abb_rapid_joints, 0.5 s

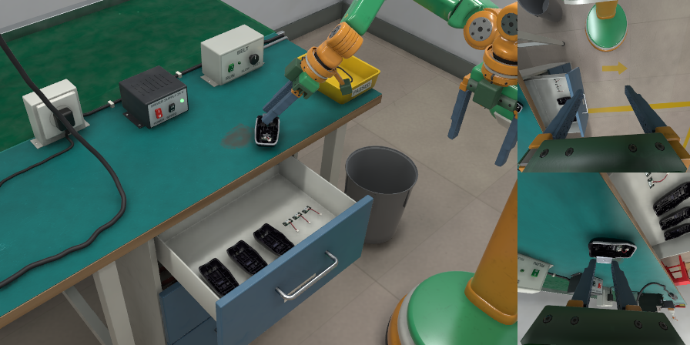R joints 19 104 -40 114 53 -54 83, 361 -467 222, 44 -43 -79, 71 70 1, 29. L joints 113 -4 -76 85 -68 103 -85, 274 -53 353, 0 0 -100, 0 100 0, 80. Torso joints 675. Camera 1041 244 961, -50 -54 -68, -75 66 2
T_ROB_R: MoveAbsJ [19.3,103.8,-39.5,114.0,52.8,-53.9,83.2], vmax, fine, tool0;
T_ROB_R: g_MoveTo 28.8;
T_ROB_L: MoveAbsJ [112.5,-4.2,-75.7,85.1,-68.1,103.4,-85.3], vmax, fine, tool0;
T_ROB_L: g_MoveTo 80.0;
Set_torso [674.6];

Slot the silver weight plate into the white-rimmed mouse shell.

T_ROB_R: MoveAbsJ [17.6,100.4,-42.6,111.8,46.9,-51.0,85.6], vmax, fine, tool0;
T_ROB_R: g_MoveTo 0.0;
